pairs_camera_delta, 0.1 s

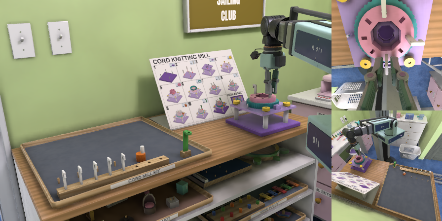R 387 -76 1163, 5 96 28, 87 -18 45, 13. Base. Camera 421, -5 -96 -28

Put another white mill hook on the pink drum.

position x=-3 y=-27 z=-9 | base forward=+0 left=+0 turn_left=+0.0
